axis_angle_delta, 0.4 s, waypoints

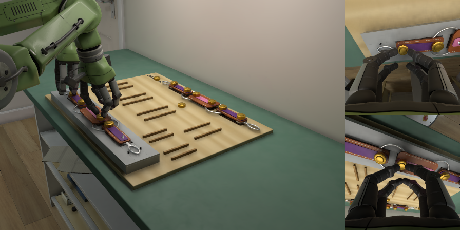R 328 -36 72, 19 8 -98, -35 94 1, 10, tips 18 -13 145, 18 13 145, -18 6 146, -18 -6 146. L 297 162 70, -12 2 -99, -15 -99 -1, 19, tips 18 18 147, 18 -17 146, -18 -17 147, -18 17 147. Base. Camera -7 -791 442, 54 72 -43, 81 -59 2

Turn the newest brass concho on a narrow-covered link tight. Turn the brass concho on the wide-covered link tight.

right position: 0.1 -0.3 -0.1; rotation: 0.00 0.00 -1.00 12.2; gripper: 0.0; thumb: 0.0 0.8 -0.3; index: 0.0 -1.4 -0.5; middle: 0.0 -1.3 -0.6; ring: 0.0 1.3 -0.6
left position: 0.0 0.0 0.0; thumb: 0.0 0.0 0.0; index: 0.0 -0.1 0.1; middle: 0.0 0.0 0.0; ring: 0.0 0.0 0.0
